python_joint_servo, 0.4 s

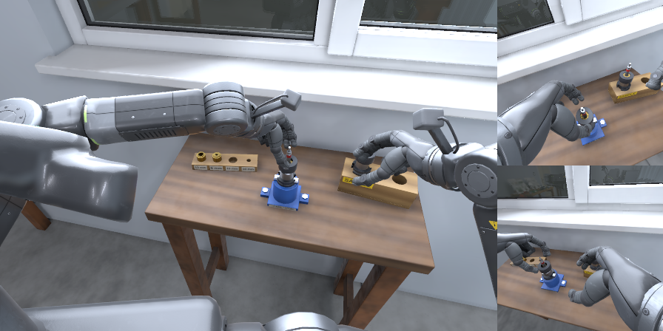R joints -12 65 65 126 -89 83 -126, 379 -400 190, 27 57 -78, 92 -39 3, 53, tips 15 14 124, 23 82 125, 7 82 125, -10 40 65, -21 39 59. L joints 114 -10 -89 77 73 -59 87, 474 -279 150, -12 -40 -91, -95 30 -1, 51, tips 15 -13 124, 24 -80 125, 7 -80 125, -10 -41 64, -22 -40 58. Torso joints 178. Camera 9 -175 586, 71 -3 -71, -7 -100 -2
right.servo_j([-0.205, 1.137, 1.127, 2.203, -1.557, 1.451, -2.195])
right.gripper.move(0.053)
right.move_thumb(0.015, 0.014, 0.124)
right.move_index(0.023, 0.082, 0.125)
right.move_middle(0.007, 0.082, 0.125)
right.move_ring(-0.010, 0.040, 0.065)
right.move_little(-0.021, 0.039, 0.059)
left.servo_j([1.994, -0.168, -1.557, 1.352, 1.265, -1.037, 1.517])
left.gripper.move(0.051)
left.move_thumb(0.015, -0.013, 0.124)
left.move_index(0.024, -0.080, 0.125)
left.move_middle(0.007, -0.080, 0.125)
left.move_ring(-0.010, -0.041, 0.064)
left.move_little(-0.022, -0.040, 0.058)
torso.move(0.178)

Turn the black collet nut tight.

right.servo_j([-0.196, 1.347, 0.982, 2.156, -1.504, 1.331, -2.364])
right.move_thumb(0.015, 0.013, 0.124)
right.move_index(0.023, 0.081, 0.125)
right.move_ring(-0.011, 0.040, 0.066)
right.move_little(-0.021, 0.038, 0.059)
left.servo_j([2.038, -0.015, -1.474, 1.429, 1.431, -1.028, 1.359])
left.move_thumb(0.015, -0.014, 0.124)
left.move_ring(-0.010, -0.041, 0.066)
left.move_little(-0.021, -0.040, 0.059)
torso.move(0.179)
